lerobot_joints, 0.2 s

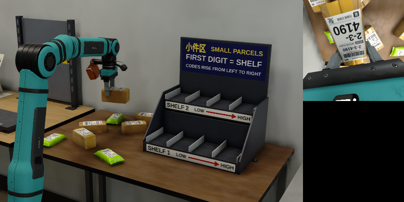R joints -18 8 90 0 82 -97, 710 210 182, -1 0 -100, -91 -42 0, 60. Camera -677 -1233 734, 73 62 -29, 65 -76 0
{"j1.pos": -17.8, "j2.pos": 8.3, "j3.pos": 89.8, "j4.pos": 0.3, "j5.pos": 81.9, "j6.pos": -97.1, "grip.pos": 54}

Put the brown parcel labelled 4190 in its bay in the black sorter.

{"j1.pos": -12.5, "j2.pos": 7.7, "j3.pos": 86.9, "j4.pos": -0.1, "j5.pos": 85.4, "j6.pos": -68.2, "grip.pos": 45}
